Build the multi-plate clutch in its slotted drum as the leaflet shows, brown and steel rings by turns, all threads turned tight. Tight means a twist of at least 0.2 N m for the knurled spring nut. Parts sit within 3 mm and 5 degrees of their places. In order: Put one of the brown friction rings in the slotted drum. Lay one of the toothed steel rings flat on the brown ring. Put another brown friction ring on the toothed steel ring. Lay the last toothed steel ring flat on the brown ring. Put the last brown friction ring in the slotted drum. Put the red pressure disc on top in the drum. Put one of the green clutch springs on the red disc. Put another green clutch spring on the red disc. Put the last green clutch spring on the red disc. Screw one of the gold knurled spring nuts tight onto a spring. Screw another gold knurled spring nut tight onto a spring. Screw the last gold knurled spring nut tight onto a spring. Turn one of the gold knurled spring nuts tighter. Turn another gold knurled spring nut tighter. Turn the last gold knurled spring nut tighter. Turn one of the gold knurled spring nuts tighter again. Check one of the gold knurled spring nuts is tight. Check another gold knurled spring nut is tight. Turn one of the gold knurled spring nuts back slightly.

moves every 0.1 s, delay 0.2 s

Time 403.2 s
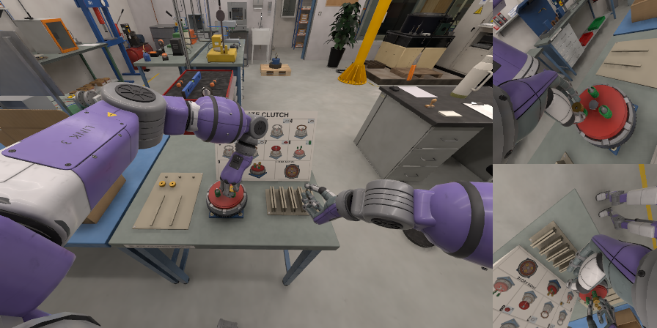C545 R546606328463533587497593464014t514523624i524550625m507552625r490543556e617542254 L487616341500600499553501585023t519473624i524434625m505436625r490457556e449540325 E514545

Lt497506500r500503506
Lr500502506
Lt498500500r500501505
Lt499499500
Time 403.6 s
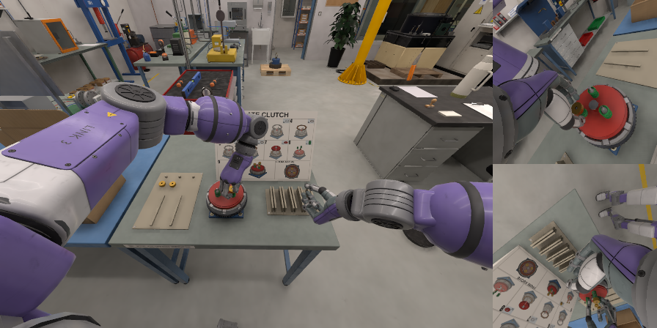C545 R546606328463533587497593464014t514523624i524550625m507552625r490543556e617542254 L487616341500600499553501585037t516480624i524428625m506428625r490460561e449539325 E514545

L500500500501499500500
L500498500500495500500r500500501
L499494500500488500500
L497490501500478500500
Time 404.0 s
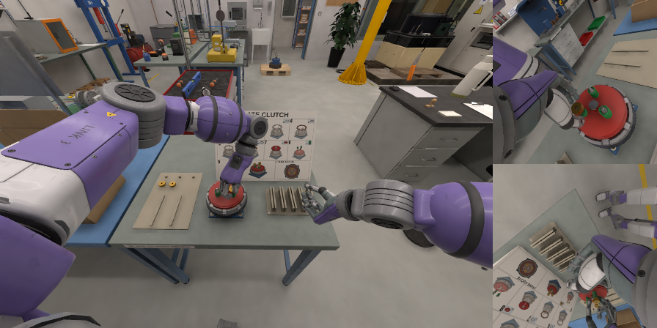C545 R546606328463533587497593464014t514523624i524550625m507552625r490543556e617542254 L487616341500600500552500585037t515479624i524427625m506428625r490460565e448539325 E514545

L494488502500469500500e478494498
L488490504500461500500e470494496
L482492507500456500500e461496493
L477496509500454500500e454500489
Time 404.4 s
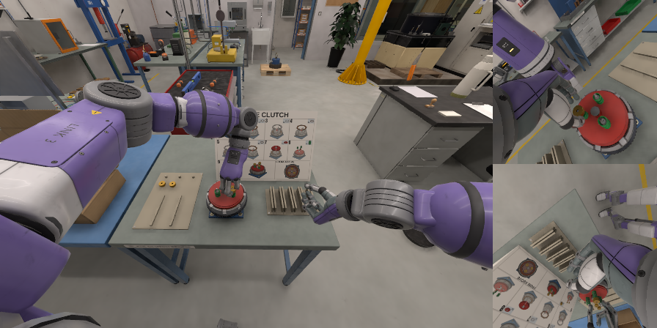C545 R546606328463533587497593464014t514523624i524550625m507552625r490543556e617542254 L486612342500600500520500598037t515479624i524427625m506428625r490460566e443538325 E514545

L474500510500454500500e452500486
L472501510500453500500e451500481
L472501510500454500500e452498477
L472500510500454499500e454497475
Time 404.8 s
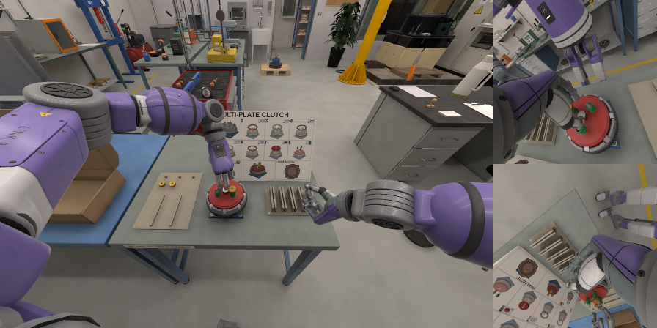C545 R546606328463533587497593464014t514523624i524550625m507552625r490543556e617542254 L476610345499600500455500590037t515479624i524427625m506428625r490460566e426537320 E514545

L472502510500454499500e456498472
L473500510500454500500e459496470
L472500510500453500500e462495468
L473502509500454500500e467496468
